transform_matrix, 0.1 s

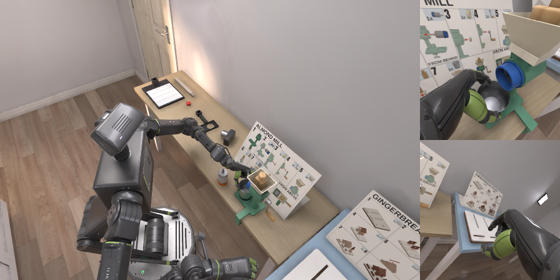R 461 -414 242, 47 -1 -88, 88 -1 47, 22, tips 15 21 124, 15 73 126, 6 43 74, -10 41 66, -22 39 60. L 551 3 89, 14 -61 -78, -97 -25 2, 70, tips 14 -5 124, 23 -92 125, 6 -90 125, -10 -43 56, -22 -42 51. Base. Camera 313 -629 1166, 6 66 -75, 100 -9 0
right matrix: 0.013 0.881 0.472 0.461 1.000 -0.010 -0.009 -0.414 -0.003 0.472 -0.882 0.242; gripper: 0.022; thumb: 0.015 0.021 0.124; index: 0.015 0.073 0.126; middle: 0.006 0.043 0.074; ring: -0.010 0.041 0.066; little: -0.022 0.039 0.060
left matrix: 0.207 -0.968 0.143 0.551 -0.749 -0.251 -0.613 0.003 0.629 0.019 -0.777 0.089; gripper: 0.070; thumb: 0.014 -0.005 0.124; index: 0.023 -0.092 0.125; middle: 0.006 -0.090 0.125; ring: -0.010 -0.043 0.056; little: -0.022 -0.042 0.051
base: 0.000 0.000 0.000

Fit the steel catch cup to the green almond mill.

right matrix: 0.013 0.881 0.473 0.461 1.000 -0.010 -0.009 -0.414 -0.004 0.473 -0.881 0.242; index: 0.015 0.072 0.126; middle: 0.006 0.043 0.075; little: -0.021 0.039 0.060
left matrix: 0.206 -0.968 0.146 0.552 -0.748 -0.252 -0.614 0.000 0.631 0.018 -0.775 0.082; gripper: 0.055; thumb: 0.018 -0.040 0.118; index: 0.023 -0.074 0.126; middle: 0.006 -0.073 0.122; ring: -0.011 -0.043 0.056
